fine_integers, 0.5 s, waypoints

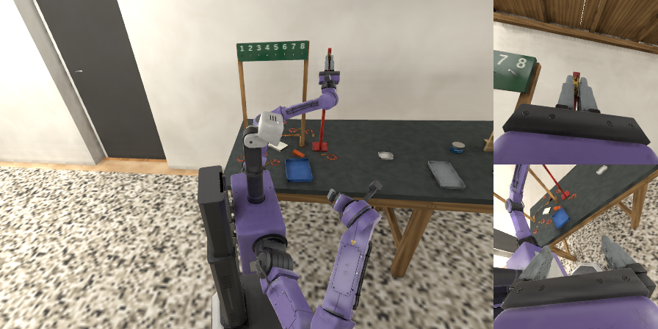R 325 -160 333, 23 82 -53, 81 -46 -35, 94. L 511 567 562, 18 64 75, 96 -27 0, 13. Base. Camera -19 -768 981, 5 80 -59, 99 -12 -8
32468,-15987,33327,-20385,-9400,-8144,9400,51115,56731,56162,-6671,-5046,-17536,1279,0,0,0

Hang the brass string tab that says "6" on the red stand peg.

32466,-16009,33325,-20384,-9401,-8146,9400,51128,56736,56248,-6669,-5047,-17537,4979,2,0,-3
